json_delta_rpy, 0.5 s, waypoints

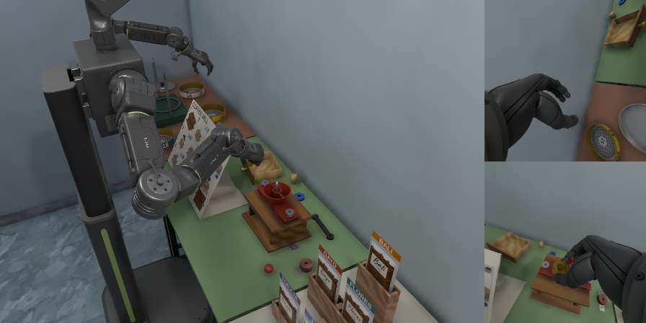R 387 -258 293, 4 42 -91, 99 -11 -1, 13, tips 13 21 105, 13 58 106, 5 37 53, -9 36 47, -18 35 43. L 473 419 333, 16 25 -95, -84 54 0, 35, tips 13 -15 104, 20 -63 105, 6 -63 105, -8 -34 56, -18 -33 50. Base. Camera -56 -1264 1058, 31 76 -57, 91 -41 -5

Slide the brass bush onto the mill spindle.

{"right": {"position": {"x": 78.6, "y": -38.9, "z": -60.5}, "rotation": {"roll": -0.2, "pitch": -0.2, "yaw": -22.6}, "grip": 0.00, "thumb": {"thumb_x": 0.8, "thumb_y": 12.0, "thumb_z": -3.0}, "index": {"index_x": 1.3, "index_y": -12.3, "index_z": -3.2}, "middle": {"middle_x": 0.0, "middle_y": -0.3, "middle_z": 0.4}, "ring": {"ring_x": 0.3, "ring_y": -0.2, "ring_z": 0.3}, "little": {"little_x": 0.3, "little_y": 0.1, "little_z": 0.0}}, "left": {"position": {"x": 0.0, "y": 0.2, "z": -0.1}, "grip": 0.44, "thumb": {"thumb_x": -0.1, "thumb_y": 0.0, "thumb_z": 0.0}, "index": {"index_x": 0.0, "index_y": 0.1, "index_z": 0.0}, "little": {"little_x": -0.6, "little_y": 0.0, "little_z": -0.5}}, "base": {"forward": -0.1, "left": -0.2, "turn_left": 0.0}}
